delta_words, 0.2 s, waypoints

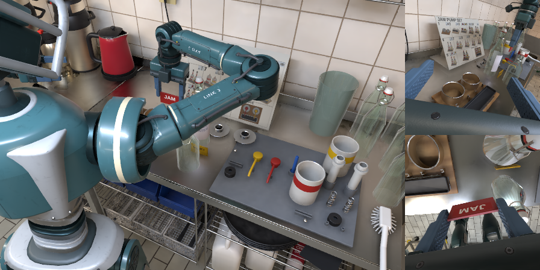R -107 571 809, -7 100 2, 94 7 -35, 69. L -501 546 939, 98 10 16, 16 1 -99, 110. Base. Camera 819, 0 68 73, 100 0 0

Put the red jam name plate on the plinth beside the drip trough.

R left 18 down 27 away 7 cw 2 tipright 1 close 10 L up 1 near 1 tipaway 0 B500500500
